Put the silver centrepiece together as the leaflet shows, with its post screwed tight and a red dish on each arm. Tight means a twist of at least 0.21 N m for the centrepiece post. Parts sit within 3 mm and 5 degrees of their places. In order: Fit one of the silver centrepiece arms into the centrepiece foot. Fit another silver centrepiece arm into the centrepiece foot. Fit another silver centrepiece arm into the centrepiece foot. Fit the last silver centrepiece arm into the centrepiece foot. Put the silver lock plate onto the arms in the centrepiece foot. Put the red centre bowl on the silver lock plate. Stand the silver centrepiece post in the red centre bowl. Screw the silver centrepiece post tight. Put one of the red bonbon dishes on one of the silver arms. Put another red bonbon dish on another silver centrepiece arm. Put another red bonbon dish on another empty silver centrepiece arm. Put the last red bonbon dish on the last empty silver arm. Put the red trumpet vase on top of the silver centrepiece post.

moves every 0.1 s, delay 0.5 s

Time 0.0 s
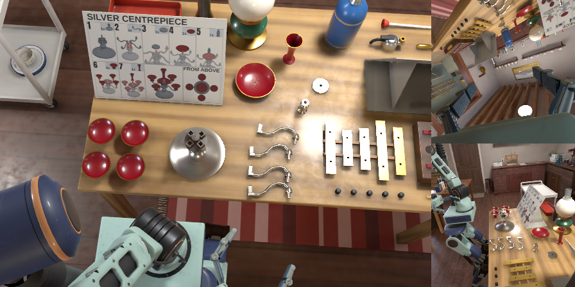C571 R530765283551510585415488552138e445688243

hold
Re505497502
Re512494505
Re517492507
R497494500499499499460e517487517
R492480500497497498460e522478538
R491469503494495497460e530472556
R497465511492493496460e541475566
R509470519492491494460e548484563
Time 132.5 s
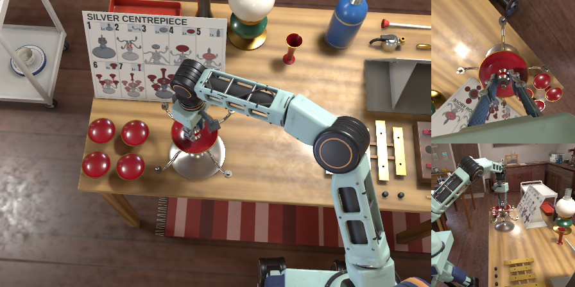C571 R487795365499600498445498417028e563710324

R499500500500543500500e496496496
R499500500500553499500
R500500500500555499500
R500500500501554499500
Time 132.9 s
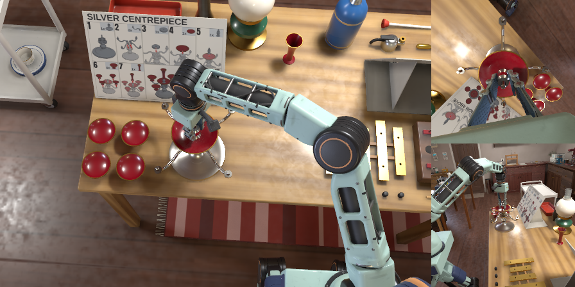C571 R487795365499600498444498417027e563710324

R500500500501555498500
R500500500500555498500
R500500500500555498500
R500500499500555498500
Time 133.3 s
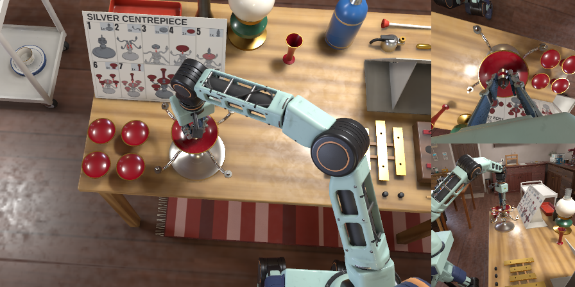C571 R487795364499600497406498466027e562708322

R500500499500555498500
R500501499499555498500
R501501499499555498500
R501501499499554498500
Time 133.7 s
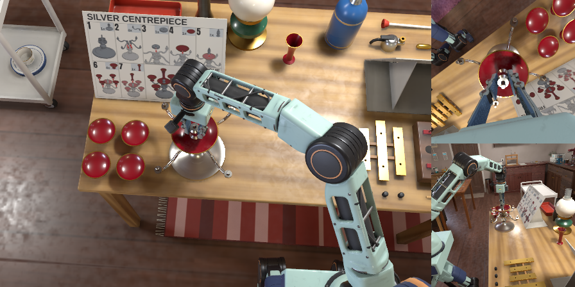C571 R487795365498600498411499545027e559705318

R501501498499555498500
R501501498499555498500
R501501498499555499500
R500501497499554499500
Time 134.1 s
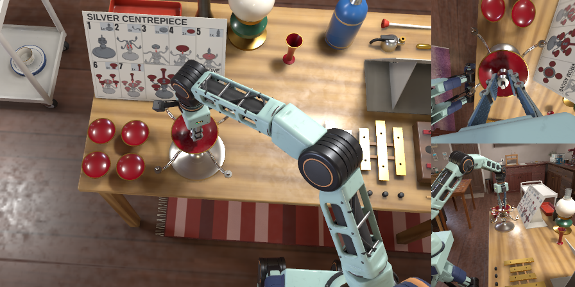C571 R487795365498600499473501596027e555702314

R500501497499555499500
R500501497499555498500
R500501496499554498500
R500501496499555498500
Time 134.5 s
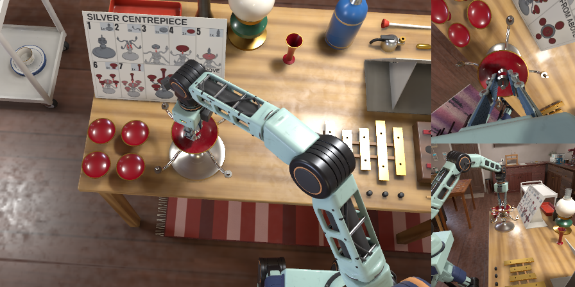C571 R487795365499600499552502585027e551701310

R499501496500555498500
R499501496500555498500
R499502496499555498500
R498502496499555499500
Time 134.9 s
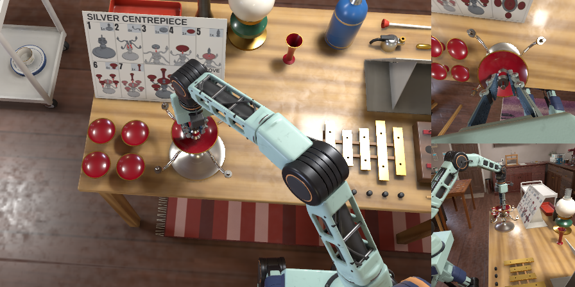C571 R487795365499600498598502520027e547700307

R498502496499554498500
R498502496499554498500
R498502496499555499500
R498502496499555499500
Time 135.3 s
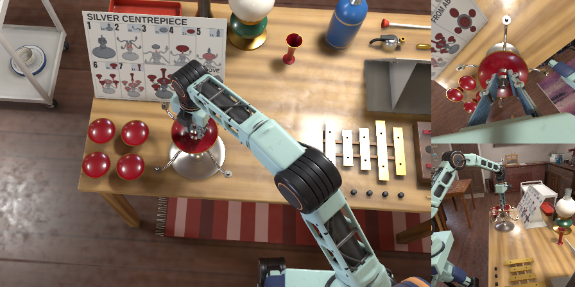C571 R487795366499600499581501442027e543700303

R497502496499551499500
R497502496499541499500
R497502496499527500500
R498502496499514500500
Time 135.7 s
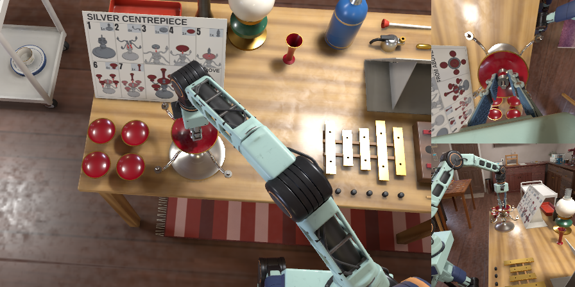C571 R487795365499600499512499401027e539700299

hold
hold
R498502496499510500500
R497502496499519500500
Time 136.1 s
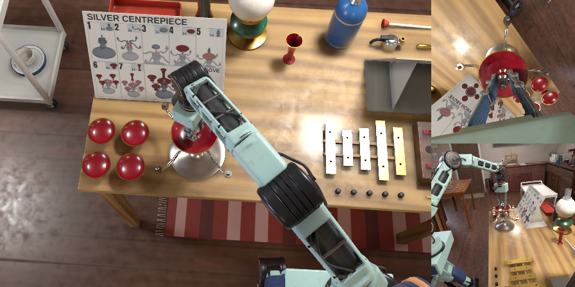C571 R487796365499600499447498415027e535701296

R497502496499515500500
hold
hold
R498502497499500500514
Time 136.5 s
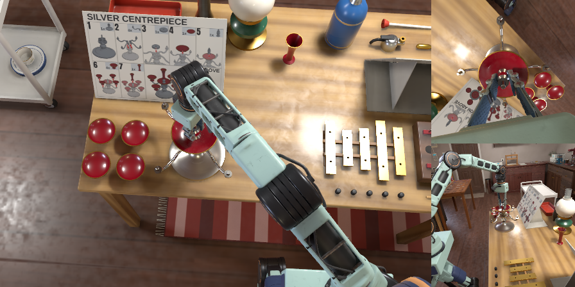C571 R487796365499600499439498420027e535702296

R498502497499500500510
R498502497
hold
R500501500500496500500
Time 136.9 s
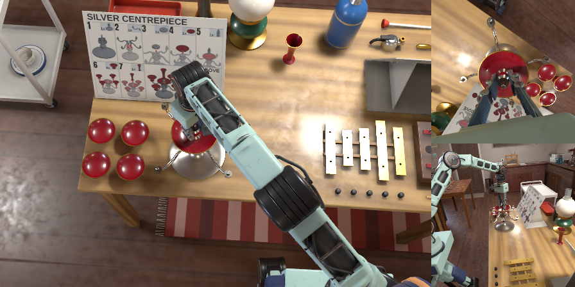C571 R487796365499600499427498432027e534702295

R500500500500479500500
R500499500500462500500
R500499501500453501500
R500499501499452501500
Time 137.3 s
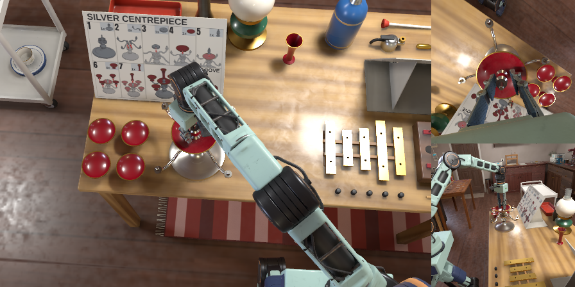C571 R487796364499600498426498432037e533702295

R500499500499452501500
R500499500500452501500
R501499500500453501500
R500499500499454501500
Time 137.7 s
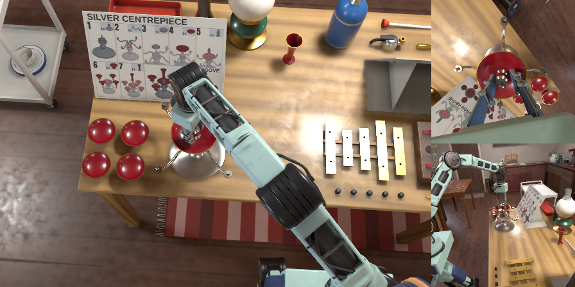C571 R487796364500600498458498409037e535702296

R500500501499464501500
R500500501500476501500
R500500500500488500500
R501500500500496500500
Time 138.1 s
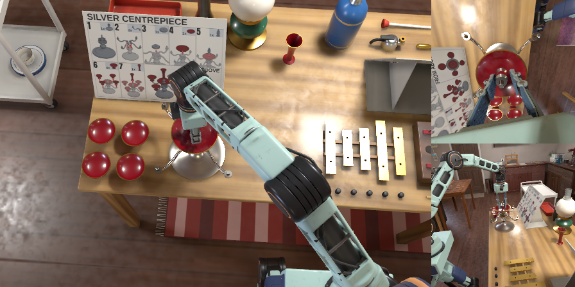C571 R487796364499600498529498404037e539701299

R500500500
hold
hold
hold
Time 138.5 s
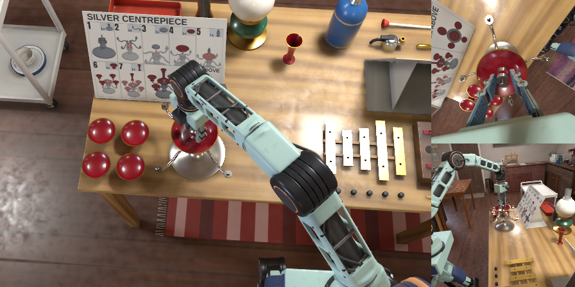C571 R487795364499600498569499428037e541700302

R501501501500500500494
R501501503500500500477
hold
hold
hold
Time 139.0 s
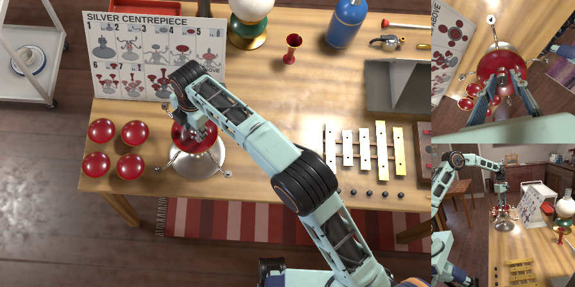C571 R487795365499600498570499429037e542700302

R501500500500501500500
R501500500500506500500
R501500500500510500500
R501500500500508500500
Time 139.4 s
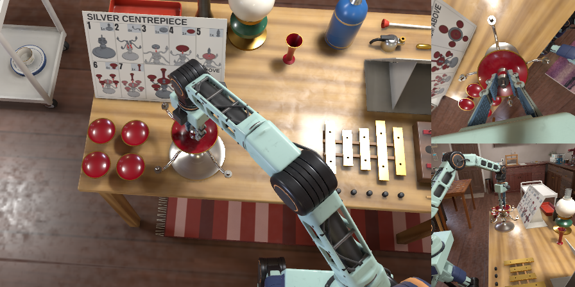C571 R487795365499600498570499429027e542701302

hold
R501500500500502499500
hold
hold
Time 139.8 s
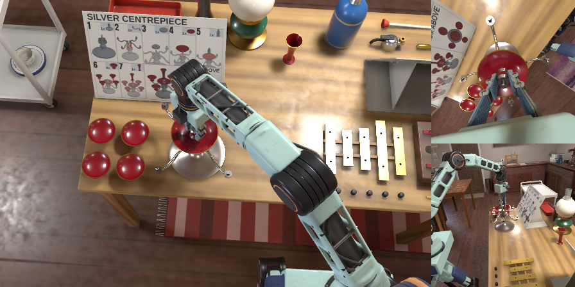C571 R487795365499600498567499426027e541701302

R501500500500501500519
hold
hold
hold
R499498500
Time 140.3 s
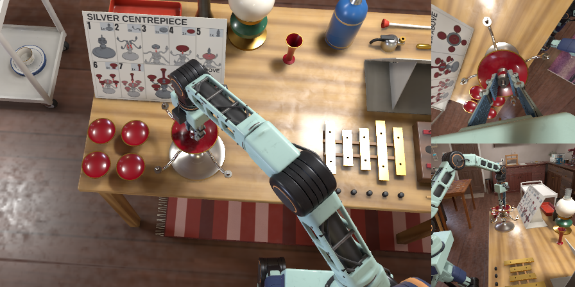C571 R487795365499600498563499423027e541701302

R500491500
R500482500
R500474500
R500470501
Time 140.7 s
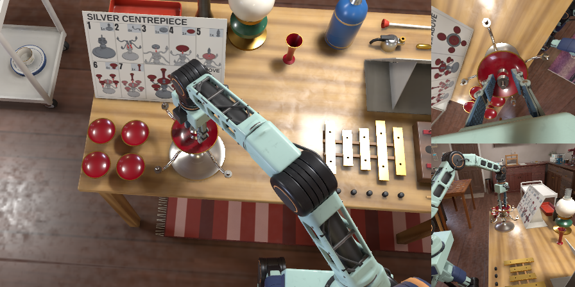C571 R487795365499600498563499422046e541700302

R501468501
R501470501500498500500
R500481501500483500500
R500493500500466500500
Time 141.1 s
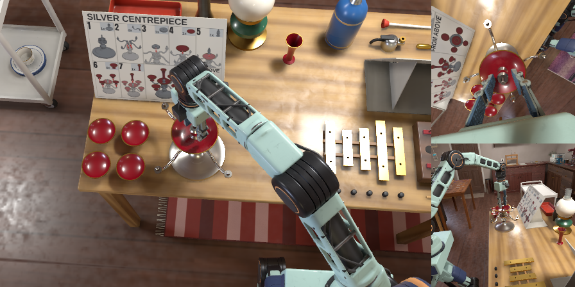C571 R487790365499600498563499422046e542700301

R500500500499459500500
R500501500499458501500
R500501501500458501500
R500500500500460501500
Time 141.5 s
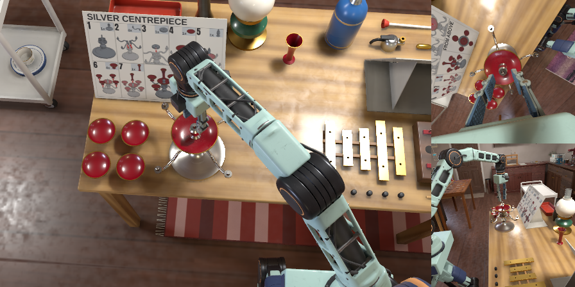C571 R487777366499600498566500425046e544698300

R499500500500475500500
R500500500500491500500
hold
hold
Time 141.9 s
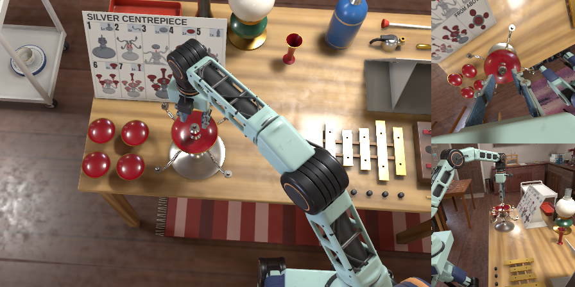C571 R487777366499600498597500475046e546698302

R500515500
R499530500
R499535500
R500531499
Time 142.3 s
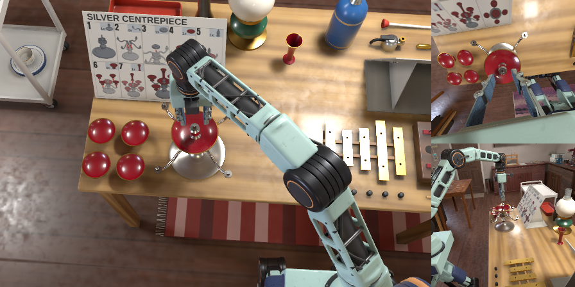C571 R487777366499600498600501507046e547698303

R500526499
R500520500
R500512500
hold
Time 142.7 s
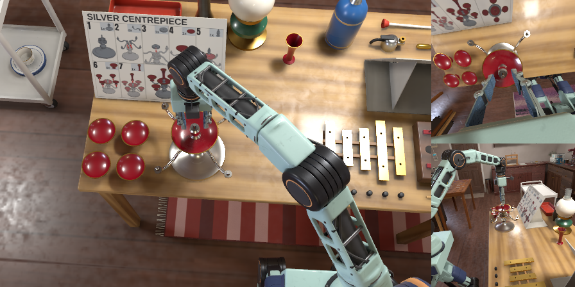C571 R487785366499600498600501506046e547698304

hold
R500499500500500500468
hold
hold
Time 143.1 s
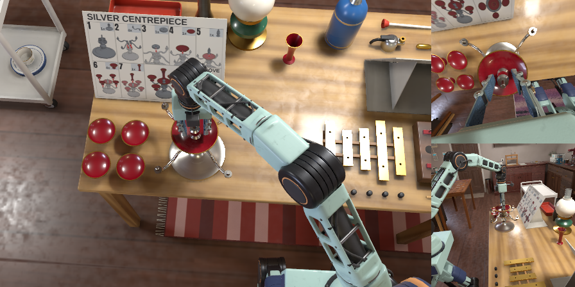C571 R487795365499600498600501506046e545701305

hold
hold
hold
hold
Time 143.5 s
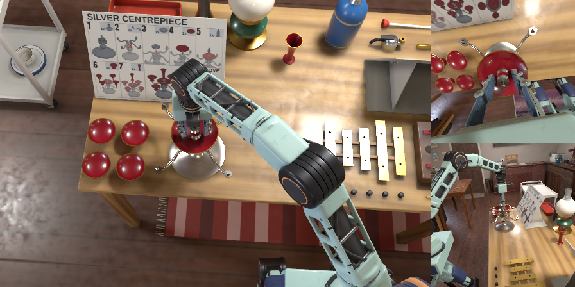C571 R487795365499600498600501506042e545701305

hold
R500500500500508500500
R500500500500515500500
R500500500500512500500
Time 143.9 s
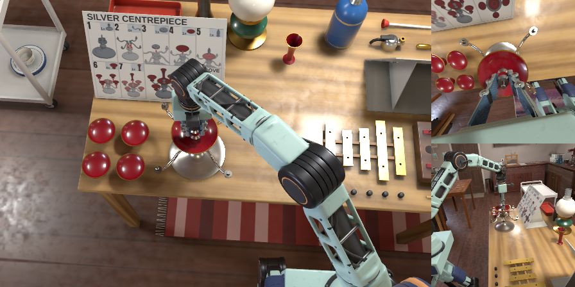C571 R487795365499600498600501506027e545701305

hold
R501500500500502499500
hold
hold
R500500500500506500500
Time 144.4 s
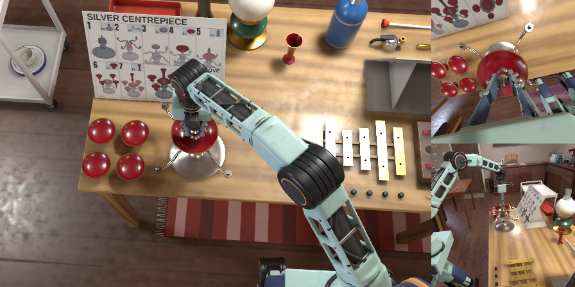C571 R487795365499600498600501493027e545701305

R500500500500510499500
R500500500500508499500
hold
hold
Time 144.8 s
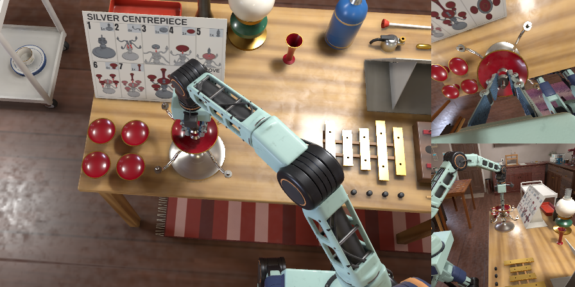C571 R487795365499600498600501491026e545700305

R501500500500508500500
R501500500500513500500
R500500500500510500500
hold
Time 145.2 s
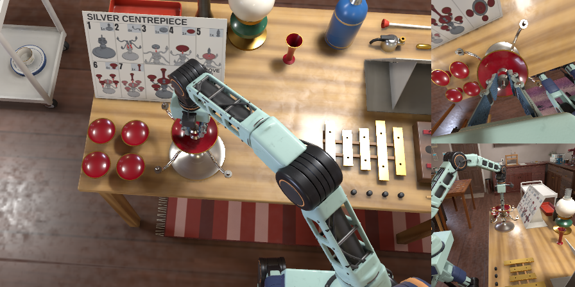C571 R487795365499600498599500483026e544701305

hold
R500500500500502499519
hold
hold
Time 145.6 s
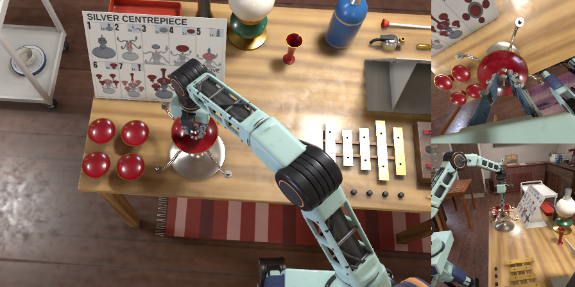C571 R487795365499600498596500473026e544701304

R500500500500501500500
R500498500
R501491500
R501482500
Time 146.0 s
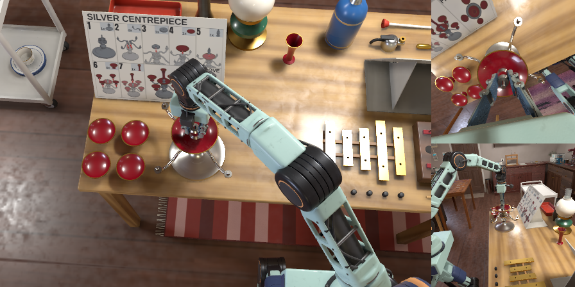C571 R487795365499600498596500471030e544701304

R501474501
R500470501
R500468501
R500469500
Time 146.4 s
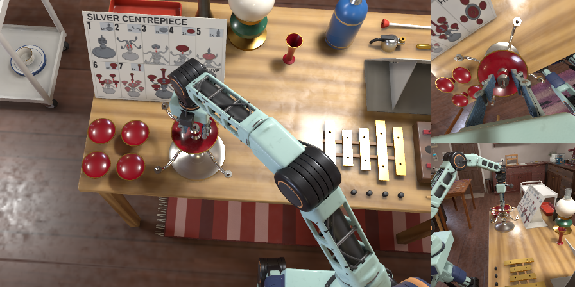C571 R487795365499600498596500470045e543701304

R500481500
hold
hold
hold
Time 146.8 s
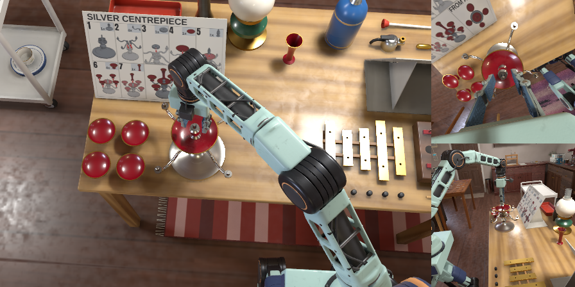C571 R487783366499600498596500470045e545699303

R491495491502497501540
R480491482505494503540
R468492476508491504540
R462500478509489504540
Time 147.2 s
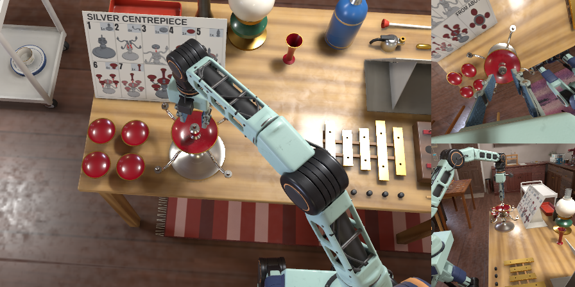C571 R487777366499600498596500471045e546698302

R460510484510487504540
R459516488510486504531
R462518492510486504500
R464520494511485504500
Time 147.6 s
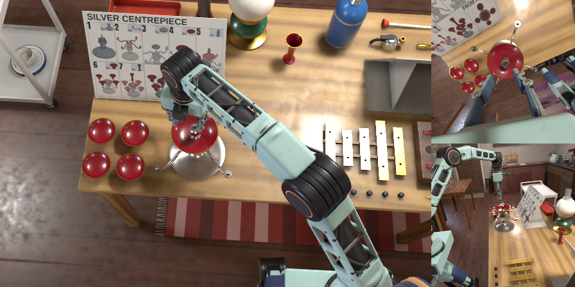C571 R482774361496600502597504476059e546695298

R466521495511485503500
R467521495511485503500
R467520497511485503500
R467520498510485502500
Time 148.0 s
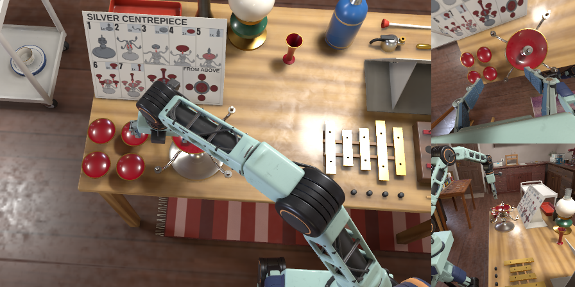C571 R465779353489598515599512497110e542693292

R467520500510485502500
R468521501511485502500
R468522501511484502500
R468524500511485501500
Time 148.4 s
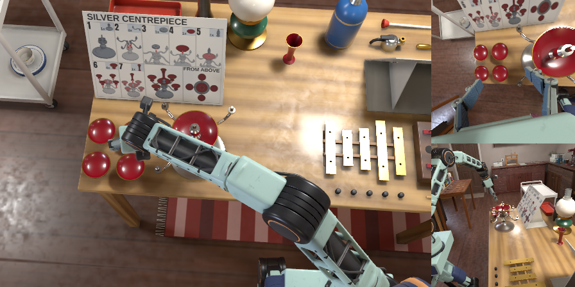C571 R450788351480594527597515521110e537696289

R469526499511486501500
R470528496510486501500
R473530494509487501500
R477529493508489502500
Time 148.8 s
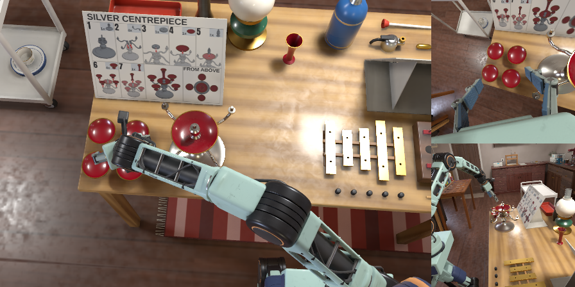C571 R436797350470589536589512544110e530701288

R481526493507491502500
R485521494505494501500
R491512496503497500500
hold
